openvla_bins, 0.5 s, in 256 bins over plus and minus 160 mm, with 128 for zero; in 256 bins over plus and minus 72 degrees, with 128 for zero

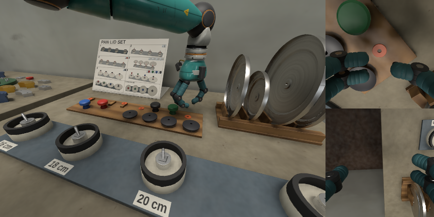R 463 -76 -78, -1 88 48, -95 -15 26, 80, tips 0 -49 145, 12 48 147, -12 48 147. L 91 -12 405, 0 87 49, 89 -22 40, 23, tips 0 21 129, 12 -20 130, -12 -19 131. Base. Head 18 29. Camera 234, 0 -88 -48

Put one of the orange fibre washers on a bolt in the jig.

128 128 128 128 128 128 162 128 128 128 128 128 128 128 128 128 128 144 136 128 136 131 47 128 128 128 128 128 128 128 128 128 128 128 128 128 128
